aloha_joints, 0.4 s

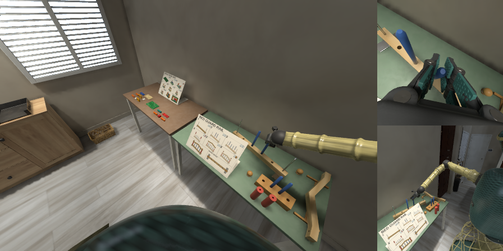R joints 102 45 48 101 -137 -48 -85, 875 -311 191, 63 -13 -77, -19 -98 1, 14. Torso joints 789. Base. Camera 128 28 883, 69 26 -68, 35 -94 0
[1.783, 0.788, 0.844, 1.761, -2.396, -0.842, -1.490, 0.13, 0.789, 0.000, 0.000, 0.000]

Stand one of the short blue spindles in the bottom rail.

[1.782, 0.788, 0.844, 1.760, -2.397, -0.841, -1.489, 0.28, 0.789, 0.000, 0.000, 0.000]
